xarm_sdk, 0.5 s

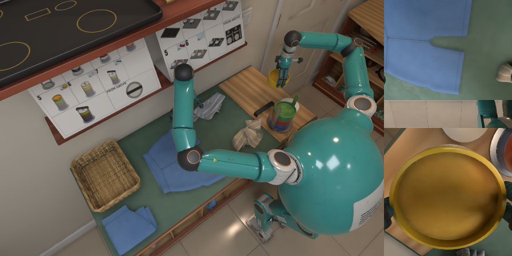R 477 -198 199, 0 -1 -100, -80 60 -1, 102, tips 0 -61 146, 12 59 147, -12 59 147. L 484 367 288, -1 0 -100, 0 -100 0, 126, tips 0 75 145, 12 -74 147, -12 -74 147. Base. Camera -90 689 1148, 48 -29 -83, -55 -84 -3
right.set_servo_cartesian([477.1, -198.5, 199.4, -179.6, -0.1, -127.1])
right.set_gripper_position(689)
right.move_thumb(0.0, -60.6, 145.9)
right.move_index(11.5, 58.8, 146.9)
right.move_middle(-11.5, 58.6, 147.0)
left.set_servo_cartesian([484.4, 367.5, 287.6, 179.8, 0.5, 0.0])
left.set_gripper_position(850)
left.move_thumb(0.0, 75.1, 145.4)
left.move_index(11.5, -74.1, 146.5)
left.move_middle(-11.5, -74.1, 146.5)
base.move(0.0, 0.0, 0.0)

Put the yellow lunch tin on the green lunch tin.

right.set_servo_cartesian([393.6, -156.4, 241.6, -179.6, -0.2, -127.1])
right.set_gripper_position(589)
right.move_thumb(0.0, -34.0, 146.1)
right.move_index(11.5, 37.0, 147.9)
right.move_middle(-11.5, 36.8, 148.0)
left.set_servo_cartesian([484.3, 367.6, 287.7, 179.8, 0.4, 0.0])
base.move(-0.2, 0.1, 0.0)
